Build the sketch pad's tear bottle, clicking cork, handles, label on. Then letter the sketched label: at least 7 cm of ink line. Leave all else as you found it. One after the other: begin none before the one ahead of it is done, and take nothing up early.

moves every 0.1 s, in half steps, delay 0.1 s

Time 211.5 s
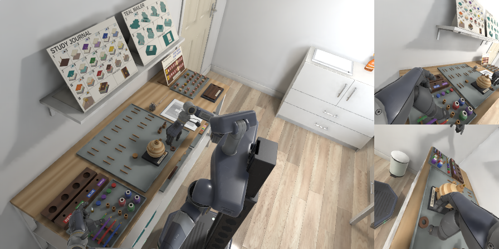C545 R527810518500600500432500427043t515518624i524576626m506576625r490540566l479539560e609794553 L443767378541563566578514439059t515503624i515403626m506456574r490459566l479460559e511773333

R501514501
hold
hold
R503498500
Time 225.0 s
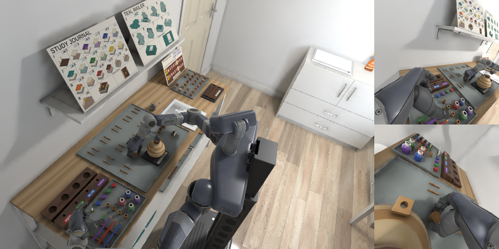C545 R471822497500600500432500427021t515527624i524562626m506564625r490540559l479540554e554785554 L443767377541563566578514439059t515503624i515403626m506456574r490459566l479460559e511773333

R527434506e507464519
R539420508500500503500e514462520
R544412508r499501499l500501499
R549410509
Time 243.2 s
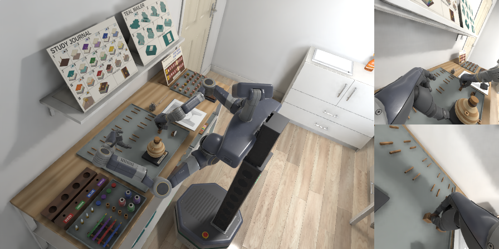C545 R504815551506599514411499546000t515541624i516553625m506544571r490540563l479539557e574753593 L459767479559563550555514418059t515503624i515403626m506456574r490459566l479460559e510773416

Rr499501498
R503494500l500501499
R503486500
R503474500
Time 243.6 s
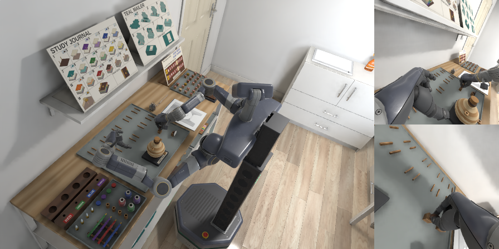C545 R504814551506599514411499546000t515541624i516552626m506544569r490541561l478540555e574753593 L459767479559563550555514418059t515503624i515403626m506456574r490459566l479460559e510773416

R503462500m500500499
R501450490
R497440468501502501500
R494436444e471466455
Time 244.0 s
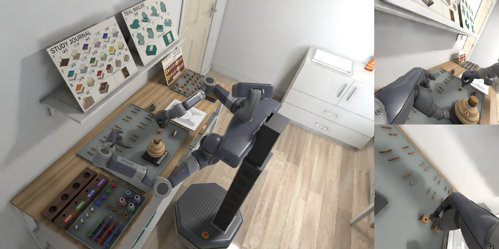C545 R504806549506599514411499546000t515541624i516552626m506544568r490541561l479540555e574749593 L459767479559563550555514418059t515503624i515403626m506456574r490459566l479460559e510773416

R492438428501502501500e466464442
R492438423501502501500e464470433
R491440420501504501500e465474425
R491440420e469476424
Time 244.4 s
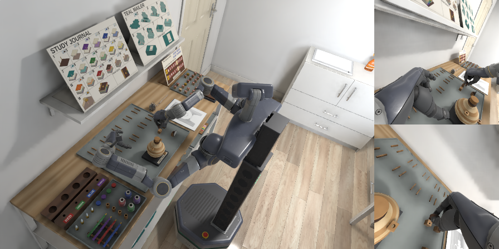C545 R501792534506599515412497548000t515541624i516552625m506544568r490541561l479540555e567742581 L459767479559563550555514418059t515503624i515403626m506456574r490459566l479460559e510773416

R491440420501502501500e474474421
R491442420503504503500e480476418
R491448420e482480412
R491460414500502503500e484498407
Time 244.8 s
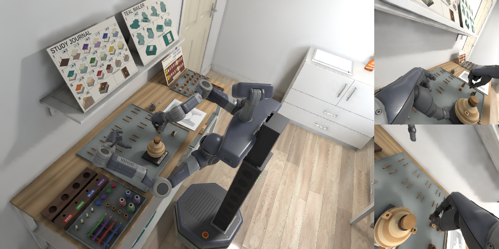C545 R499779516505599517414496550000t515541624i516552625m506544568r490541561l479540555e561737563 L459767479559563550555514418059t515503624i515403626m506456574r490459566l479460559e510773416

R488474409502504504500e484520395
R490498416e487536400
R493522430501502501500
R496542453e498520445
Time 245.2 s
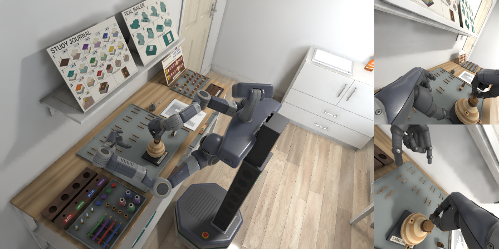C545 R496776497504598518415494552000t515541624i516552625m506544568r490541561l479540555e558739542 L459767479559563550555514418059t515503624i515403626m506456574r490459566l479460559e510773416

R499554480e497520479
R503554497e494526497
R504544504e495520503
R504526501500500500500e499514501
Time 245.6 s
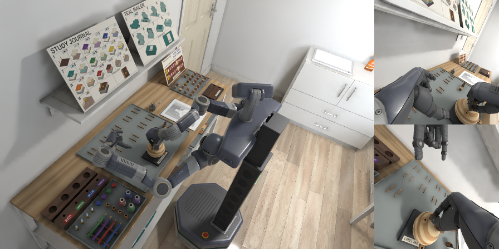C545 R495787492504598518415494553000t515541624i516552625m506544568r490541561l479540555e557744536 L459767479559563550555514418059t515503624i515403626m506456574r490459566l479460559e510773416

R503508500
hold
hold
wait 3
R504498501
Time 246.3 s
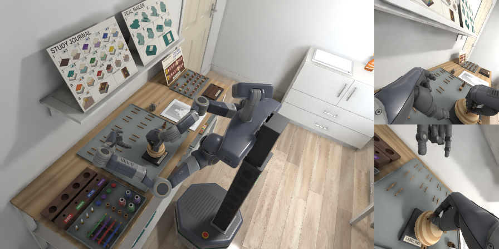C545 R495790492504598518415494553000t515541624i516552625m506544568r490541561l479540555e557746537 L459767479559563550555514418059t515503624i515403626m506456574r490459566l479460559e510773416

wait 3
R503504503500502503500
R503510503502504504500
hold
hold
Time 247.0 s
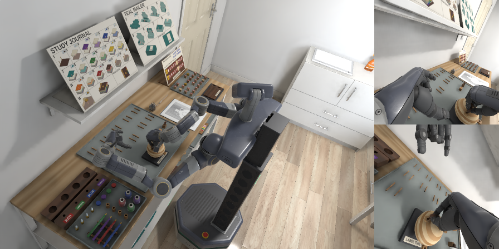C545 R495791493503598518416492554000t515541624i516552625m506544568r490541561l479540555e557747537 L459767479559563550555514418059t515503624i515403626m506456574r490459566l479460559e510773416

R504498501
hold
R504500501
R503504500
R503508500
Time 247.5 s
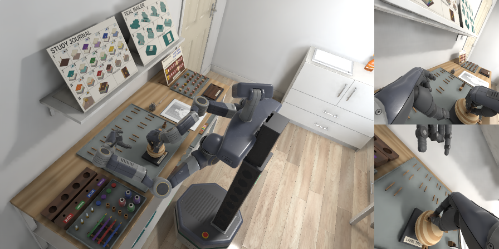C545 R495791493503598519416492554000t515541624i516552625m506544568r490541561l479540555e557747537 L459767479559563550555514418059t515503624i515403626m506456574r490459566l479460559e510773416

hold
hold
hold
R503490500
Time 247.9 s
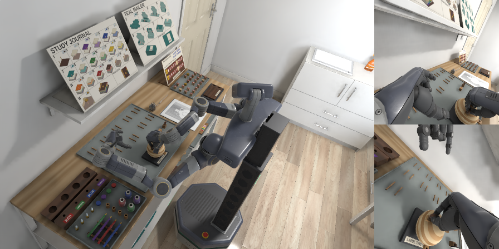C545 R495792493503598519416492554000t515541624i516552625m506544568r490541561l479540555e557748537 L459767479559563550555514418059t515503624i515403626m506456574r490459566l479460559e510773416

R503484500
hold
R504496501
R504498501
